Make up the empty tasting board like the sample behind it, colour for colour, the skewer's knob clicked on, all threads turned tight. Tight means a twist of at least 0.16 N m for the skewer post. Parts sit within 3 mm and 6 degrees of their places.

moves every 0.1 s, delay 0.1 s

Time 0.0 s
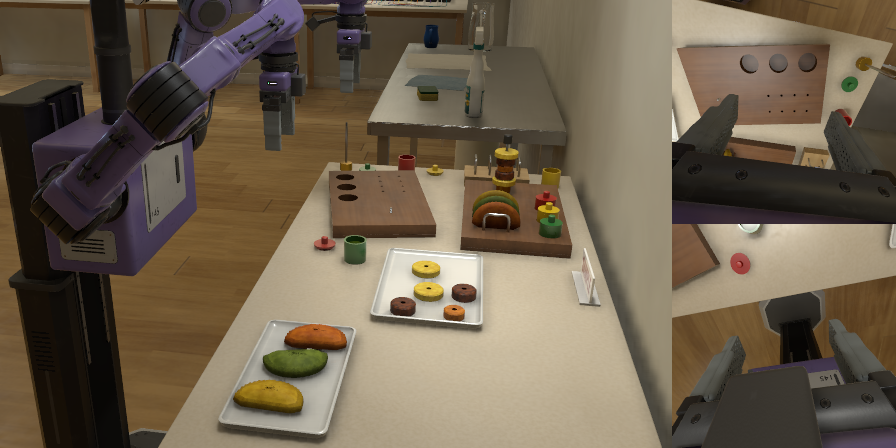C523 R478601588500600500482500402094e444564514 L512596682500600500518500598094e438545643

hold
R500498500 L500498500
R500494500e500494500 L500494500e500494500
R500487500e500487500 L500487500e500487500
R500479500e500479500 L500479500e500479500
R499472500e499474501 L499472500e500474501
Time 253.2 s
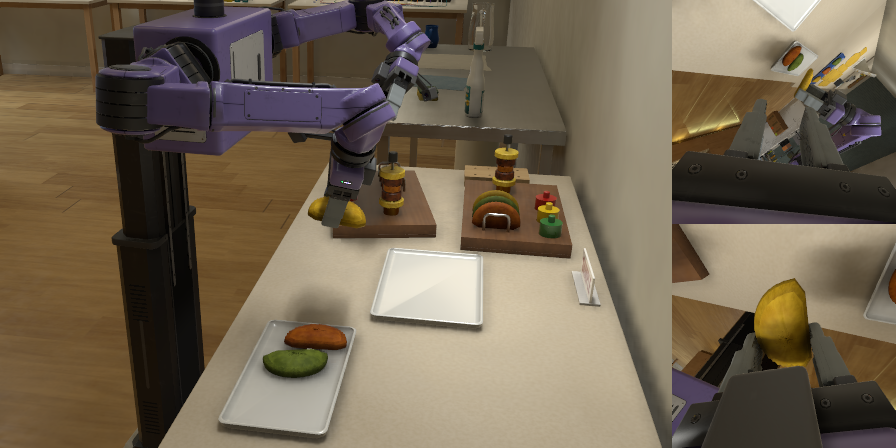C523 R502619548478588542495542409054e433562514 L527597610473557422542434438038e525560735

R522476575514495507500
R522478575514495508500
R522480574513495508500
R521482570512495507500
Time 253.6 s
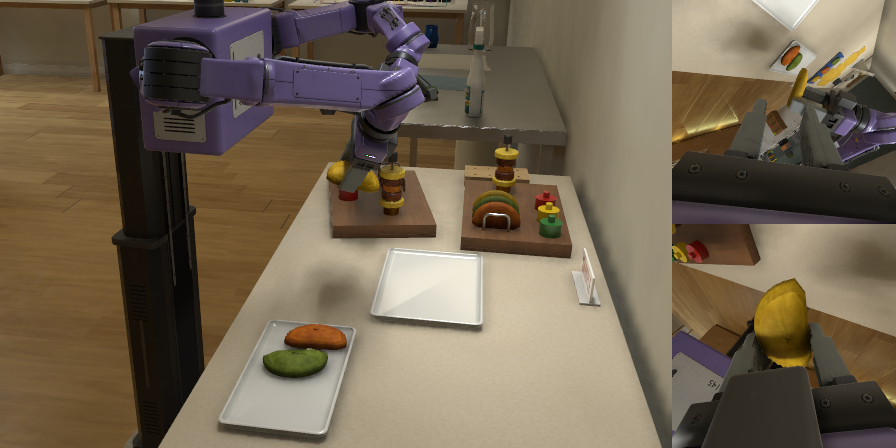C523 R510610575466577554497556417054e450555518 L527597610473556421543434438038e525560735

R517486558510496506500
R513490543508497504500e531499517
R508494525
hold
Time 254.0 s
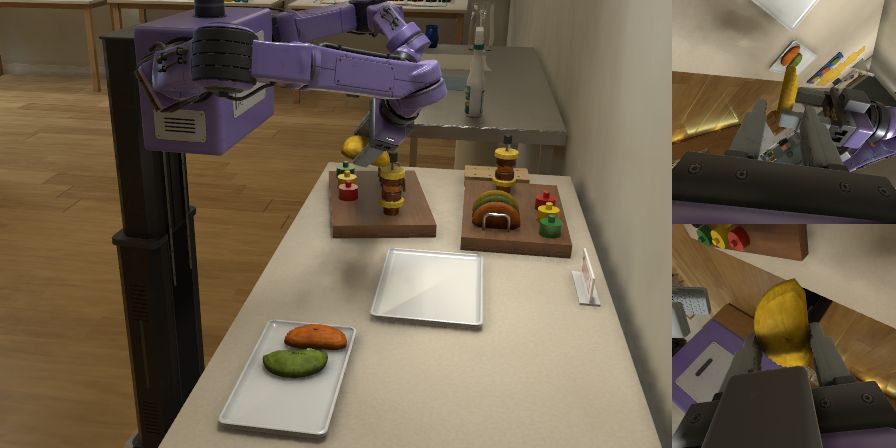C523 R515605593458569559497564423054e464551526 L527597610473556421543434439038e525560735

hold
hold
hold
hold
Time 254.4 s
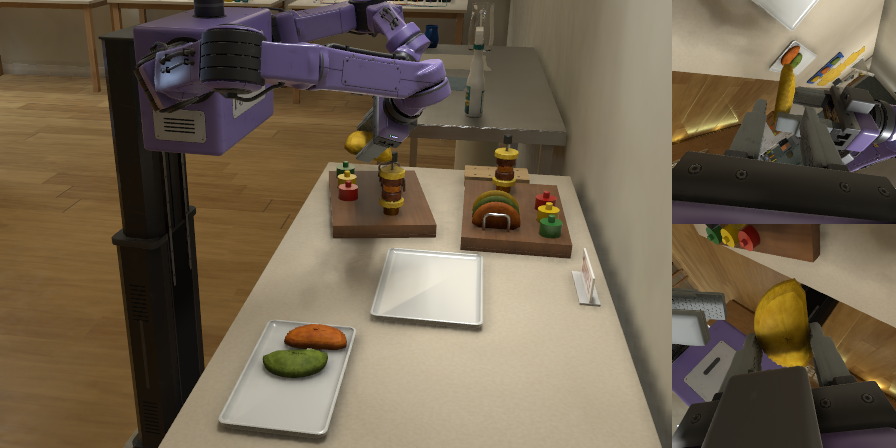C523 R517604597457566561497567425054e466551527 L527597610473556421543434439038e525560735

L499501498
L498503494500500500497
L496507488
L495511484
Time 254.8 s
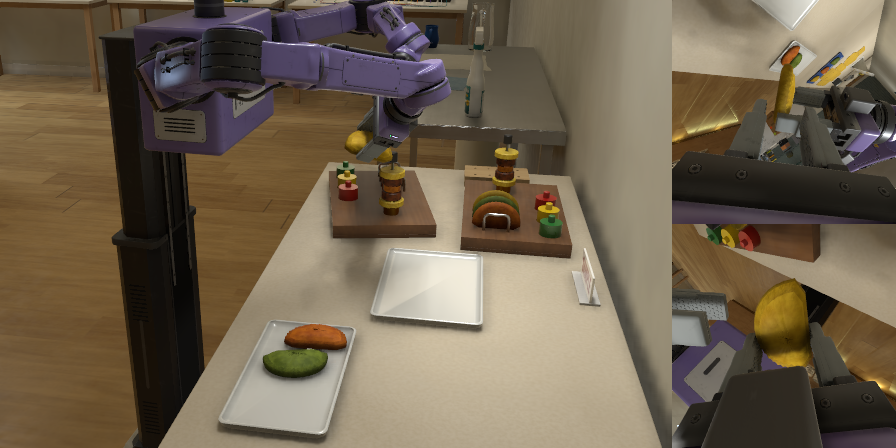C523 R517604597457566561497567425054e467551527 L527598609473556421543434439038e525560734

L493514481500500500497
L493514480
L494511483499500500497
L496508488
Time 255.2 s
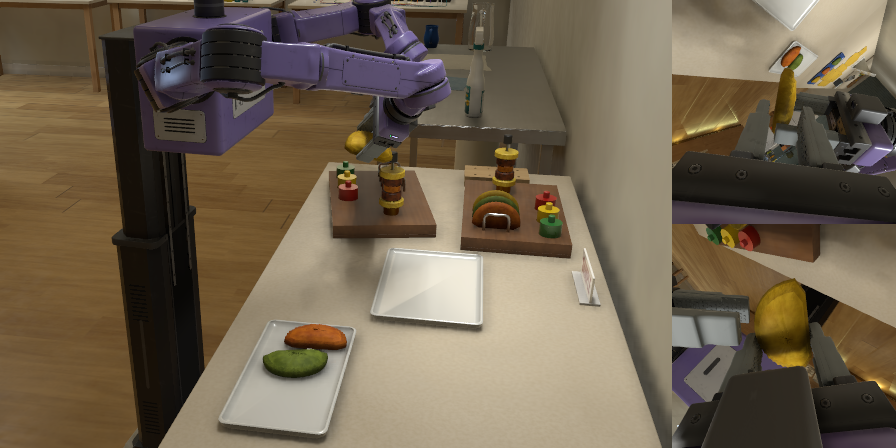C523 R517604597457566561497567425054e467551527 L525602604473556421543434438032e527560729

L498505493500500500497
hold
L499500499500500500497
hold
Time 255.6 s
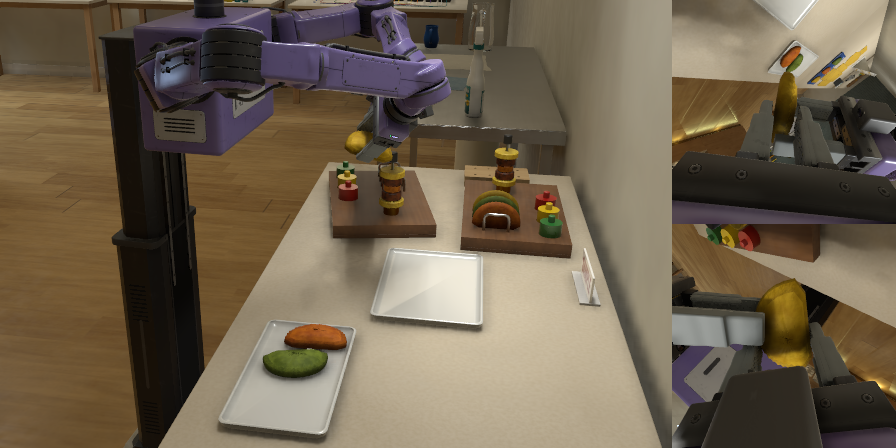C523 R517604597457566561497567425054e467551527 L524604600473556421543434439026e528561726

L500500501500500500497
L500500501
hold
hold
R499500500500500500518
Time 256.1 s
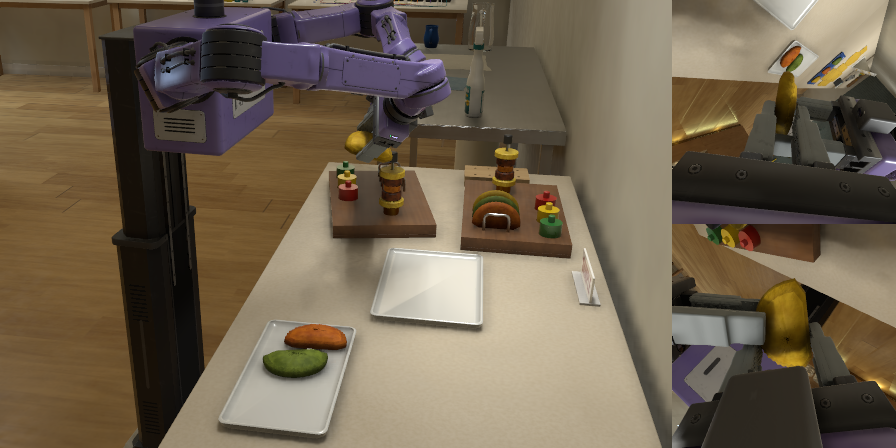C523 R517604597457566561497567425054e467551527 L524604600473555421543434439022e528561726

L500500500
hold
R500500500
R502498498 L500499500500500500497
R504494495 L500499500500500500496
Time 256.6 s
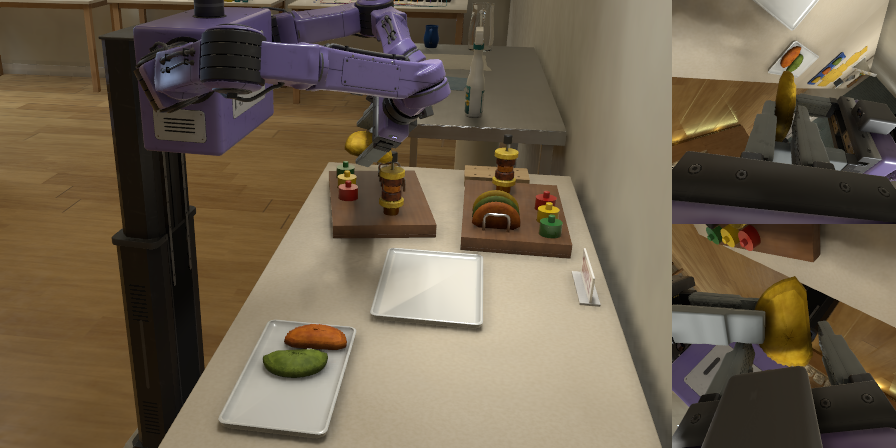C523 R517604597457566561497567425072e466551527 L524604600473556421543434439021e528561726

R507488490 L501499505501501500508
R511483484 L503499513504502499500
R507487470497500498500 L506499529509504498500
R497500449492501495500 L511498548515507498500
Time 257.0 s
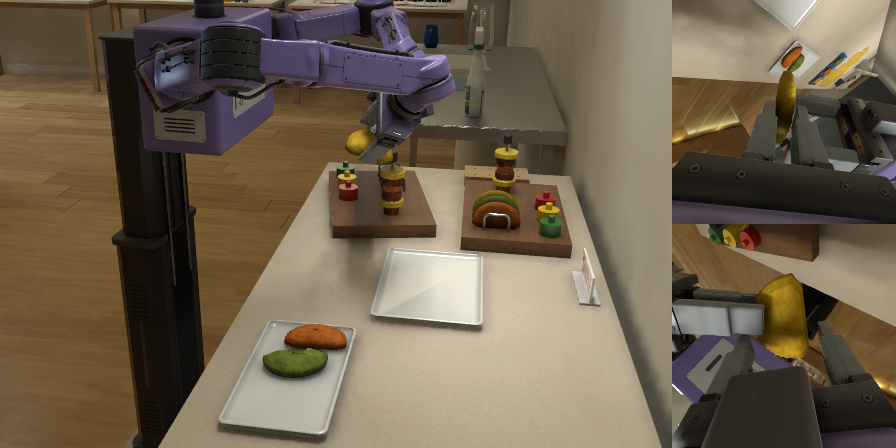C523 R519601594457566561497567426072e466550527 L525604602473557422542434437020e528560727

R486515432487501492500e461506478 L514497564520509497500
R479524423485501490500 L517496574524511496500
R476530422484501489500 L518499578526512495500e484483526
R476533423484501489500 L519504580526512495500
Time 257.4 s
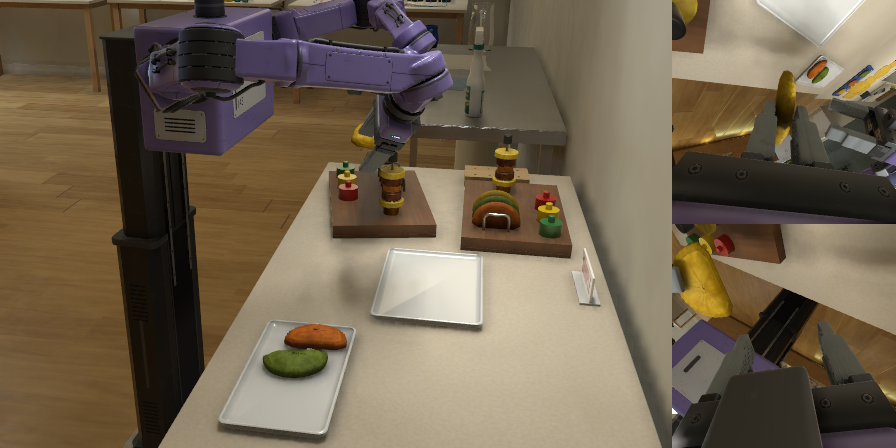C523 R516603576463576554500558419072e457551522 L529603619469571436534446423020e524555735

R477535425484501490500 L519515579525512495500
R478536426484501490500 L519527575524511495500
R478538427484501490500 L518539571522510495500
R478539427484501490500 L517547567521510494500
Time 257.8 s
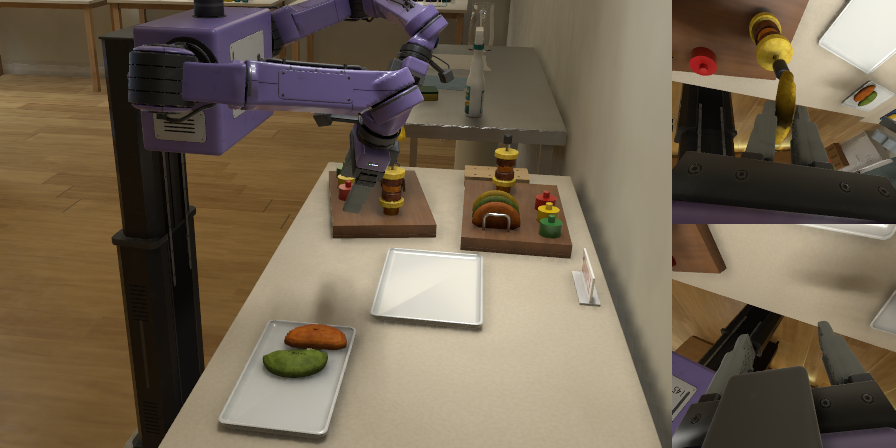C523 R509614551474587541505543410072e441557516 L535606644467586462521468408020e519552742

R479541427484501490500 L516551563520509494500e496511511
R479543428484501491500 L516552561519509494500
R479544429484501491500 L514546553517508494500
R479545430484501491500 L511536542513506495500
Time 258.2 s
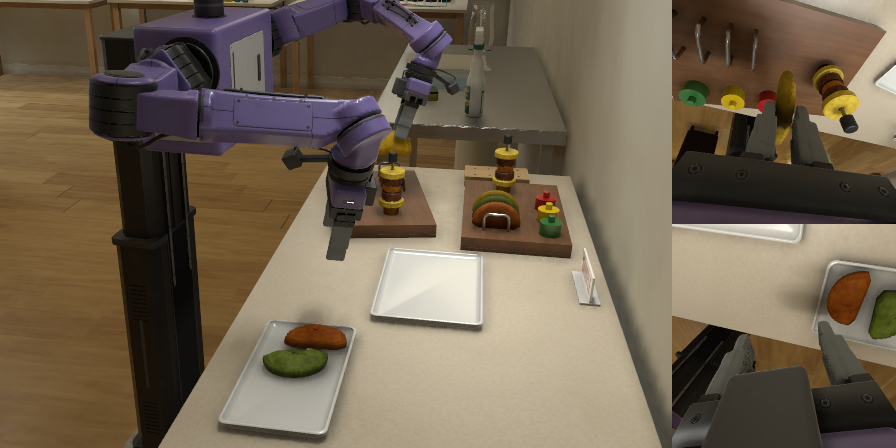C523 R502627528485595526507527404072e427567514 L540622665470594485510488401020e517554746

R479546432484501491500 L507523528509505496500
R480546433485501492500 L504512515
R482541441487500493500 L502505506
R486532454490500494500 L501502502501500500500
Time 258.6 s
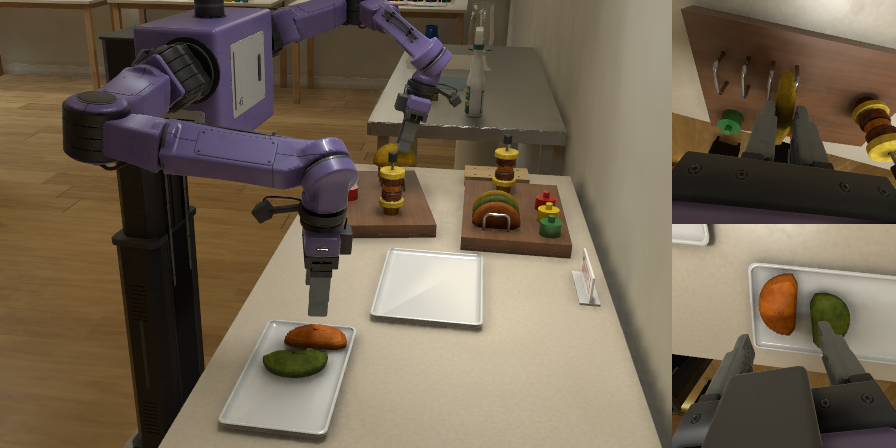C523 R495641506494599510508510401072e417574515 L543631676474597498503499400020e517556747

R491521470493500496500
R495512484
R498505494497500499500
R500501498
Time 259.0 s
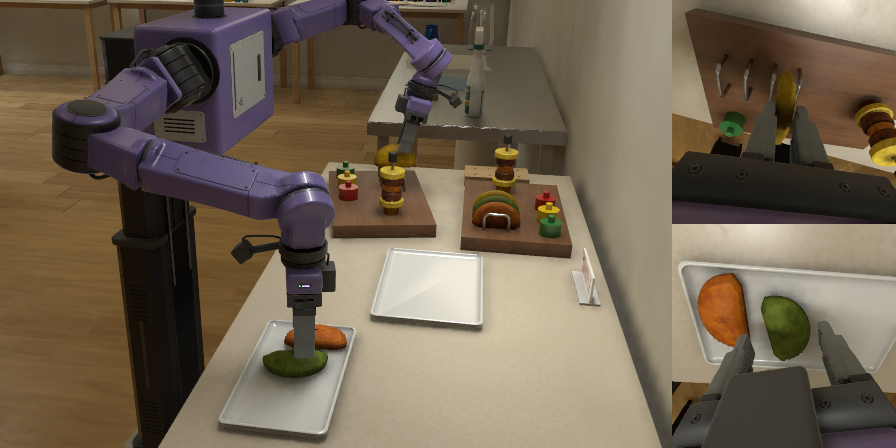C523 R492650494499600501508501400072e413577516 L543632677474597499503500400020e517556747

hold
hold
hold
L499501500
L499503500
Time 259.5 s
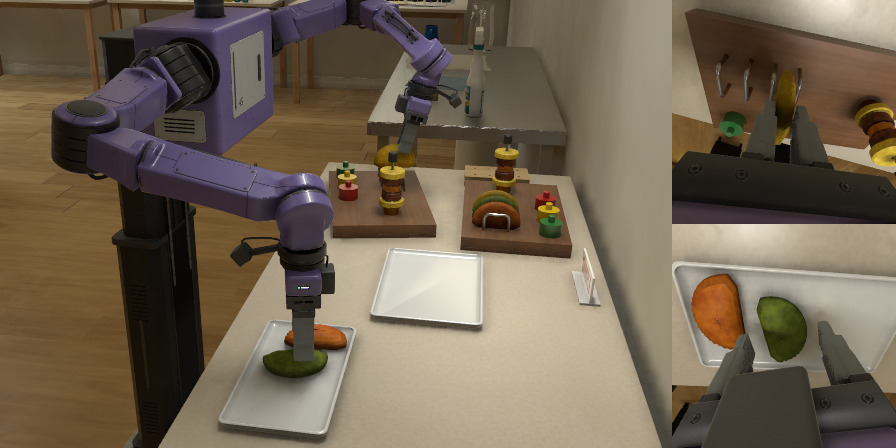C523 R492650493499600500508500400072e413577516 L543632677474597499503500400020e517556747

L498506500
L498510500
L499515499
L499519500
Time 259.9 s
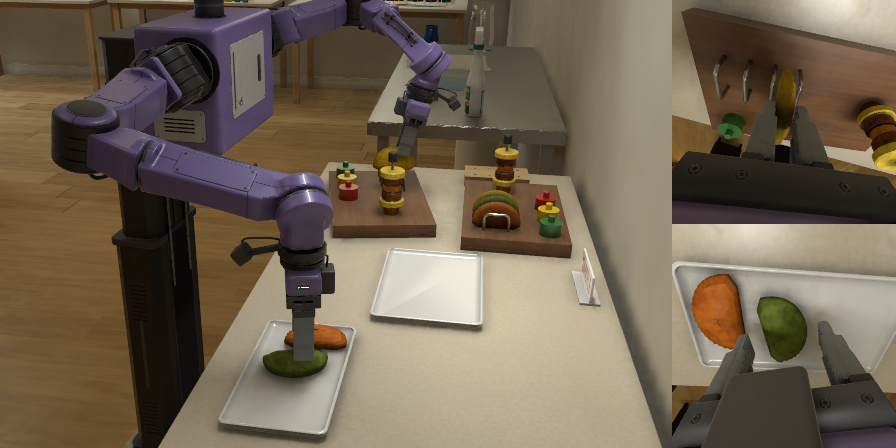C523 R492650493499600500508500400072e413577516 L543634677474597499503500400020e517557747

L500522500
L500522500
L500520500
L500516500
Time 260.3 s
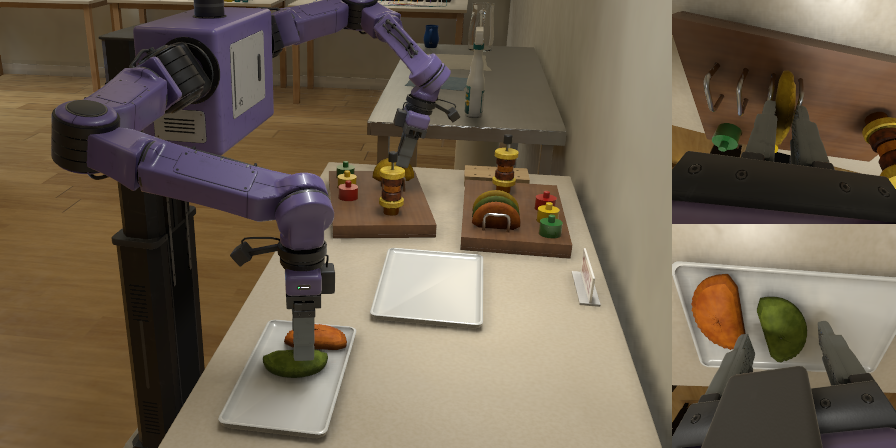C523 R492650493499600500508500400072e413577516 L543641676474597499503500400020e518559746

L500511500e501508501
L500507500
hold
hold
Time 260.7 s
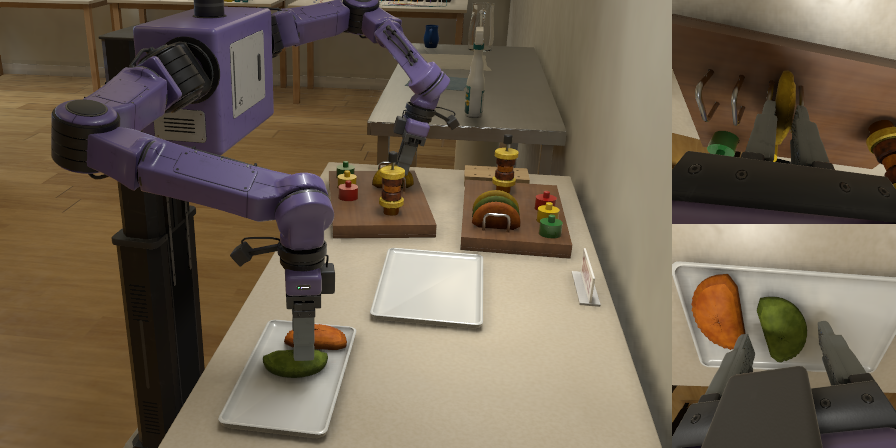C523 R492650493499600500508500400072e413577516 L543645676474597499503500400020e519562745

hold
R500500500500500500497 L500500500500500500510
R500500500500500500496 L500500500500500500505
hold
R500500500500500500497
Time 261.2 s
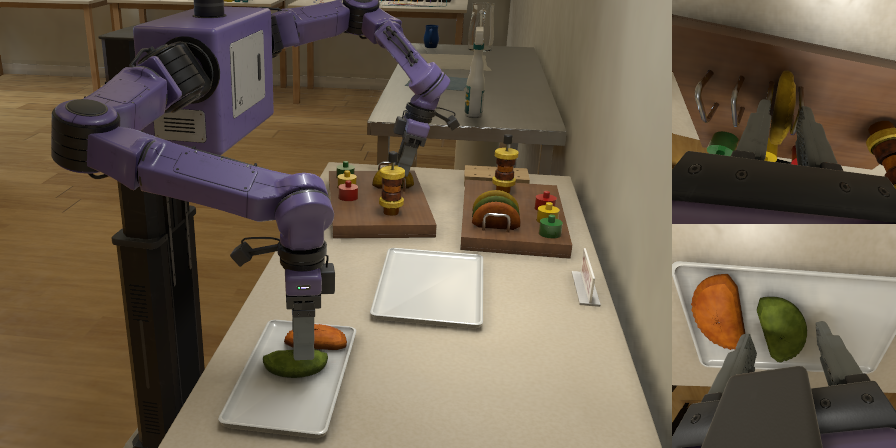C523 R492650493499600500508500400068e413577516 L543645676474597499503500400030e519562745

hold
R500504500 L500495500
R499509500 L500488500
R499518500 L500476501
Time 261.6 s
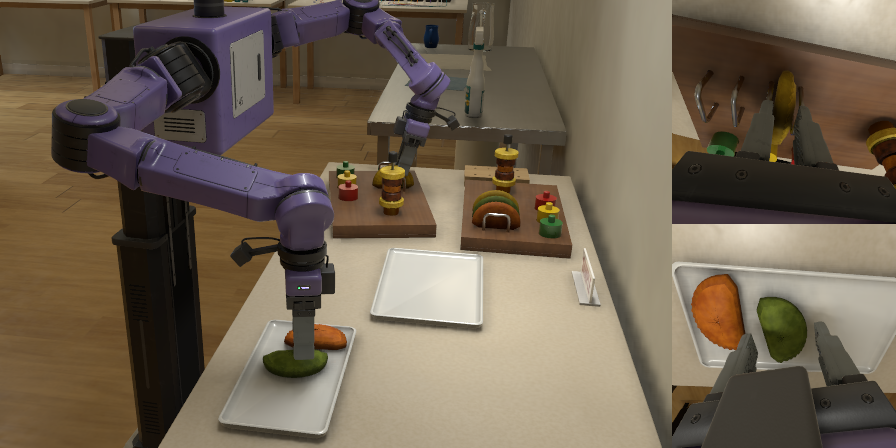C523 R492651493499600500508500400065e413577516 L543645676474597499503500400025e519562745

R499524500500500499497 L500464502
R499524500500500499496 L502452512
R499519500500500499497 L505445524
R500511500 L508441535
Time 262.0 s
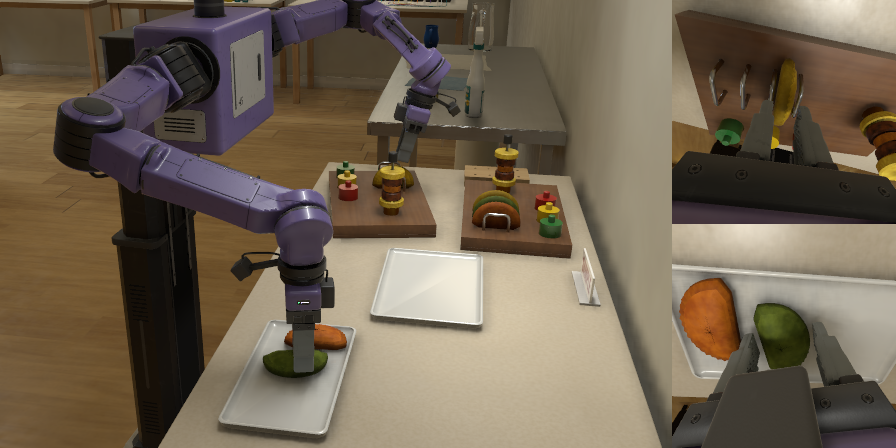C523 R492657493500600500508500400061e415576515 L543635677474597499503500400025e517558747

R500505501500500500497 L509442539e475490525
L508452534e480493519
L506465526
R500501500500500500497 L504480515
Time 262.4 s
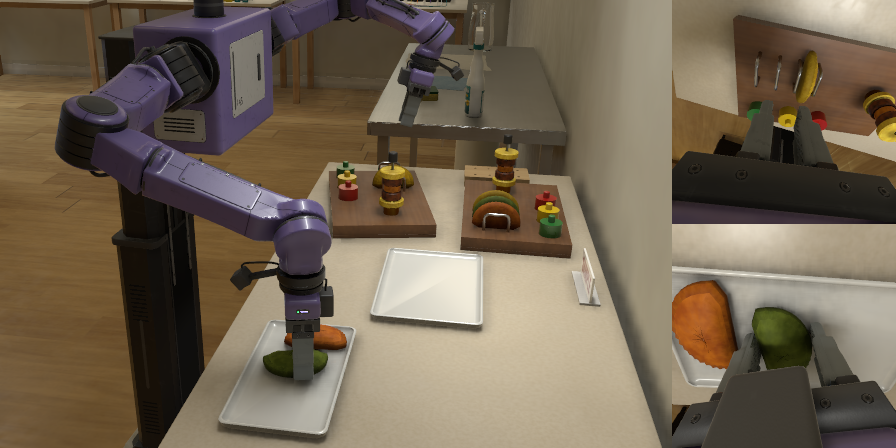C523 R491660493500600500508500400057e416576515 L546617688474597498503499400025e509553755

hold
hold
hold
hold
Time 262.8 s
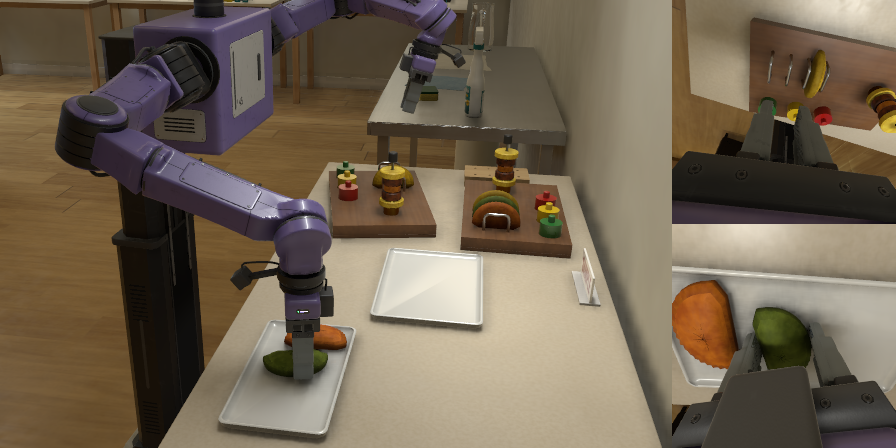C523 R491660494500600500508500400055e416576515 L546612692474597499503500400025e507553757

R500495499 L500498497502495499500
R501488501500499500500 L500496493504489497500
R505476508499494499500 L500493486507479495500
R510466518497487497500 L500491481510471493500
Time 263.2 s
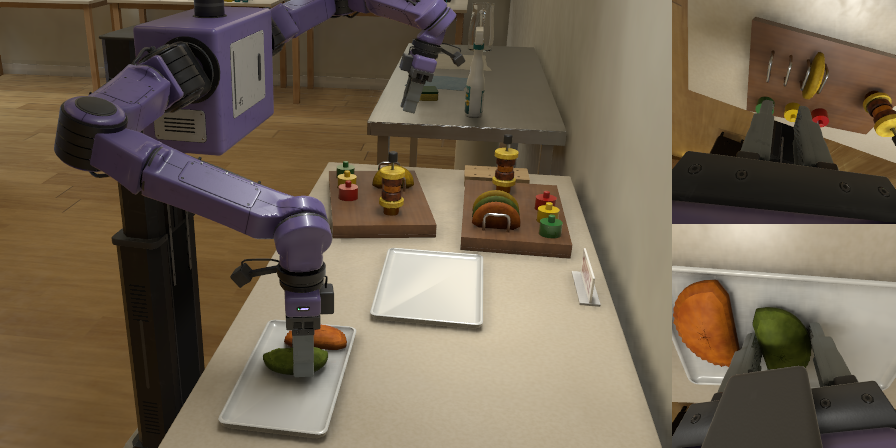C523 R492658494500600500508500400055e415576515 L547611691475597500510502401025e507552757

R518460533494476495500 L500490477513464493500
R525459547492466492500 L499489475515460493513
R530461558492459490500 L499489474517458495500e511467465
R533463565493457489500 L498489473518457497500e511466459
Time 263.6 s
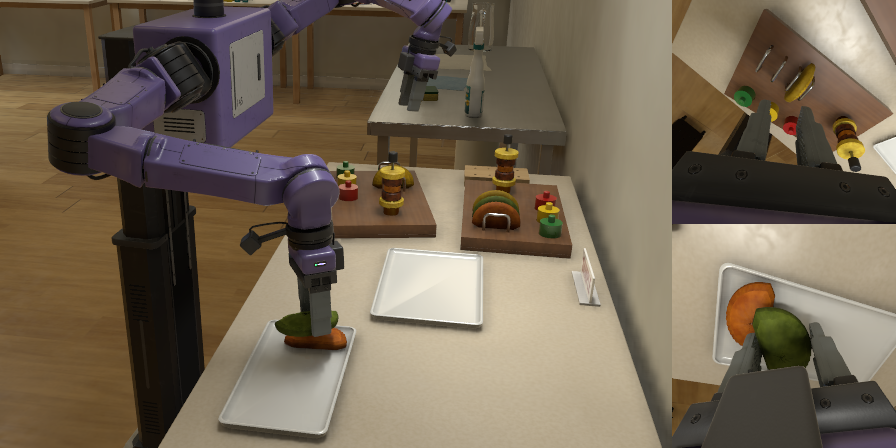C523 R498646504507600494535492407055e412578516 L546608684482598506548514413039e510544751

R534465569494456488500 L497489473518456499500e511467454
R533466571495456487500 L496490473518457501500
R532468573497456486500 L495490473517457503500
R530468575499456486500 L494491473517457505500
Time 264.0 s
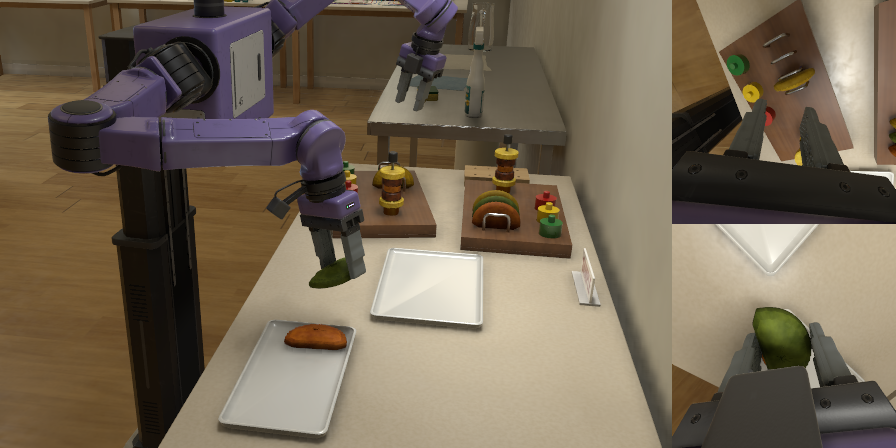C523 R508634526523597494573479435055e412577516 L545604675477596516582528450038e513534737

R529469577501456486500 L494491471516457507500
R527470579502457486500 L494492470515457509500e505490452
R524472581504457486500 L494493469513457512500e506497458
R521473583506457487500 L494493469511457513500e507502465
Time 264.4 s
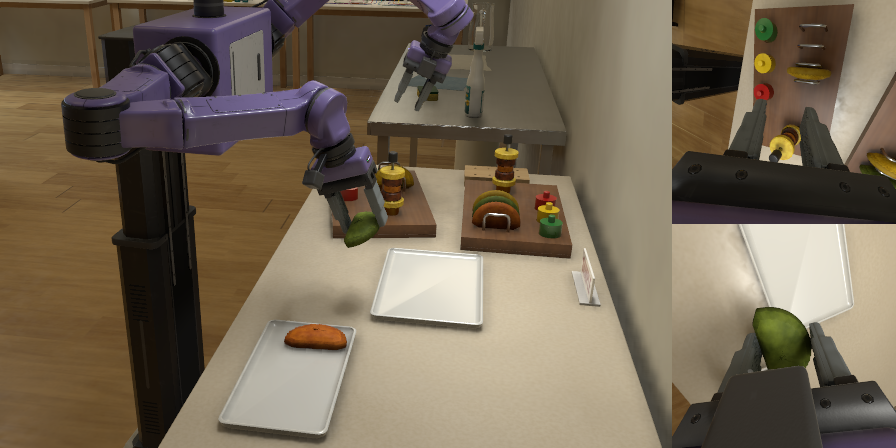C523 R518624551537592509591466476055e419572514 L543601665461590518592540499038e515526719

R519474584508457488500e538472500 L493494468510457515500
R516474585509457489500e543474502 L493494467508457516500
R512476586511456490500e547475505 L494494466506457517500
R509476586512456490500e551477509 L495495465504457517500
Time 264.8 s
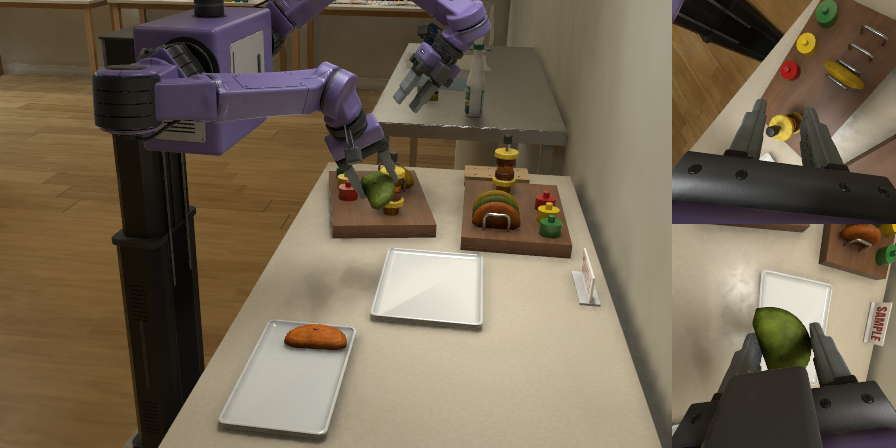C523 R524616578538586534587455517055e430563514 L541599655441581504573551545038e517527709

R506477587513455492500e557480513 L496495464501457518500
R503478587514455493500e562488517 L497496464499457518500
R500479585515455495500e566497522 L498496465497458517500
R498481580516458497500 L499497467496460516500
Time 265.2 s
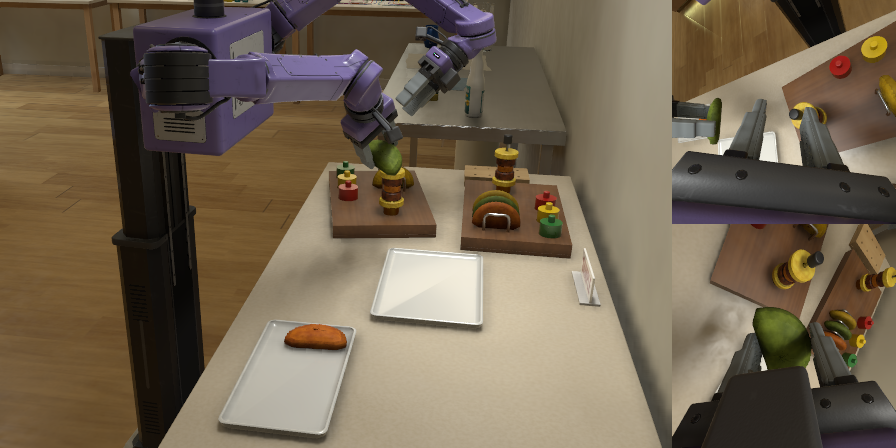C523 R525609605521577560566444550055e448556517 L540598643431568474533561573038e519530708

R496484565514465498500 L500497472495467513500
R496488548511474499500 L501498480496476509500
R497492528507485499500 L500499488497486505500
R499496513504493500500 L499499494
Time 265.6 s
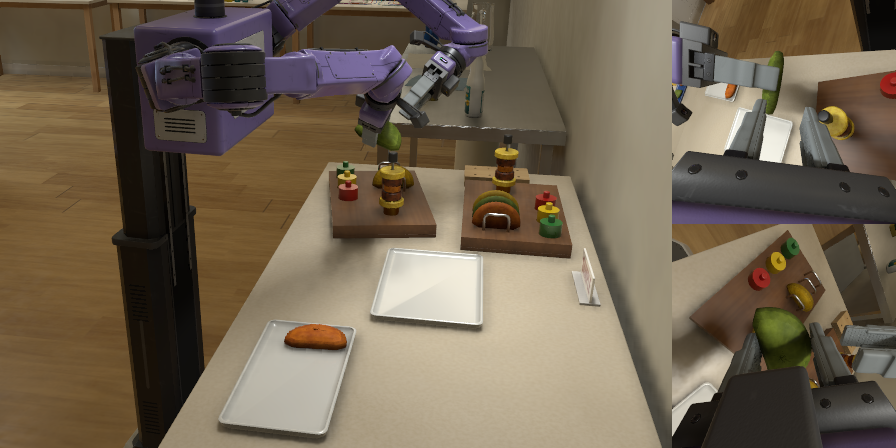C523 R524605625496568573543435563055e466557525 L540597635436557448497566575038e519531714

hold
hold
L500500500
hold
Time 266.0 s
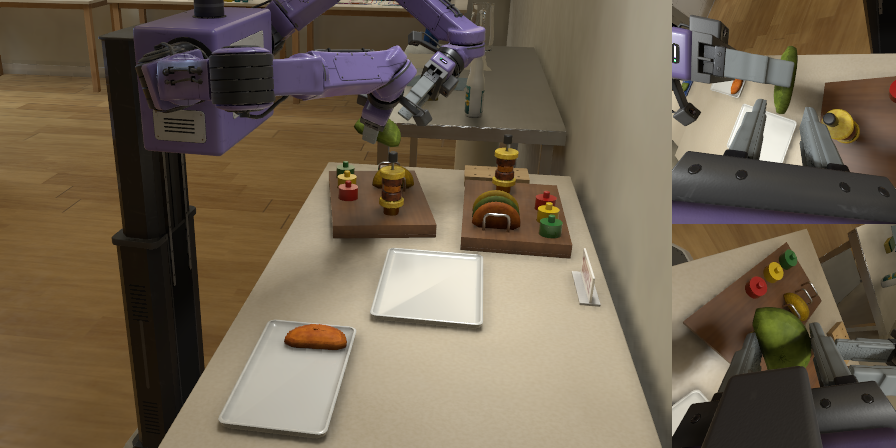C523 R524604627493566575541433563055e469558527 L540597634437555445493566575038e518530715

L499501500
L497502498
L493505494500499500497
L489509490500499500496
L485512487501499500497
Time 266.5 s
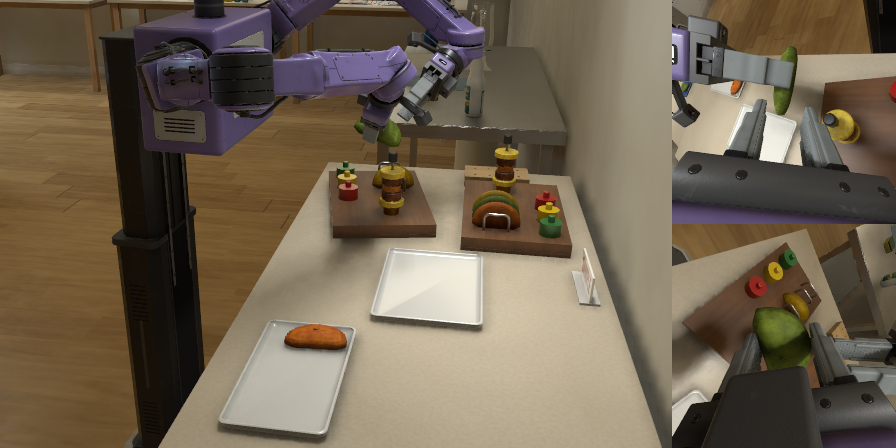C523 R524604627493566575541433563055e469558527 L539598633437555445493566574035e518530715

L483514486
L485513487501499500497
L488510489
L492506493500500500497
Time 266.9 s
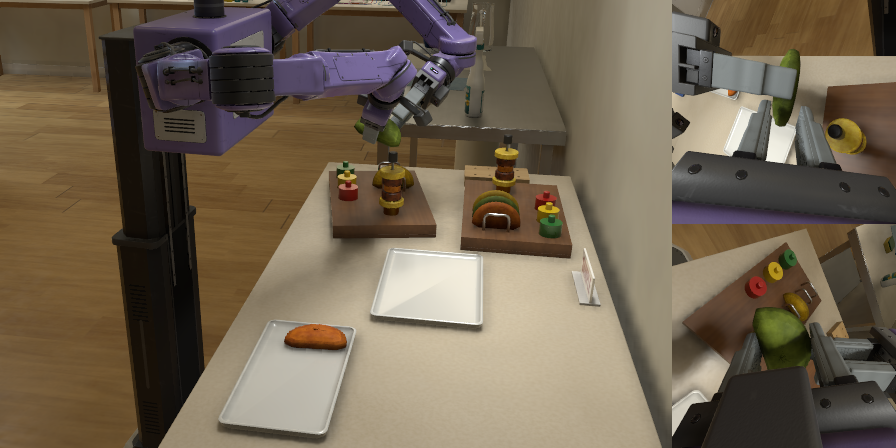C523 R524604627493566575541433563055e469558527 L534602629438556445493566575029e518530712

hold
L498501499500500500497
hold
L500500500500500500497
